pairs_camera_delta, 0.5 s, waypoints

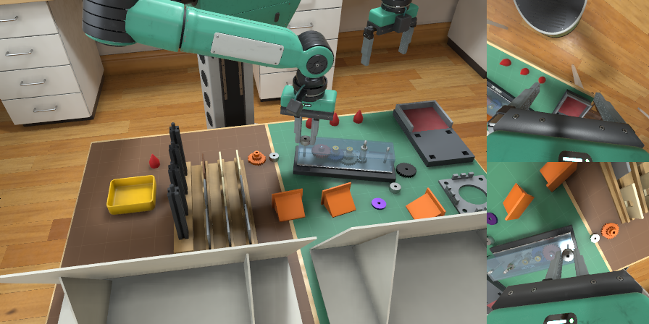R 142 -55 919, 4 73 68, -96 -15 22, 23. L 362 -277 1034, 4 73 68, 90 -32 29, 110. Camera 673, -5 -73 -68

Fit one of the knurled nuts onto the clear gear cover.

R: position x=+0 y=+0 z=+1 rotation rx=+2.1 ry=+32.5 rz=+30.5 grip=-22 | L: position x=+0 y=+0 z=+0
